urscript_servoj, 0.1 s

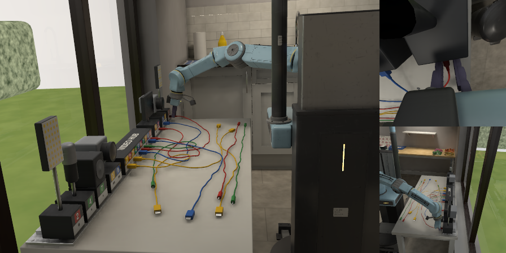R joints -52 80 32 40 -48 64 -35, 401 664 39, 1 21 -98, 100 -1 0, 18. Torso joints 518. Base. Camera -1399 292 469, 95 16 -26, 15 -99 -6
servoj([-0.9104, 1.3941, 0.5543, 0.6969, -0.8385, 1.1157, -0.6123])
rq_move(190)
set_torso([0.518])
set_base([0.000, 0.000, 0.0000])

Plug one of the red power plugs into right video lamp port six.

servoj([-0.8935, 1.3435, 0.5522, 0.7730, -0.8323, 1.0858, -0.5716])
set_base([0.000, 0.000, -0.0001])
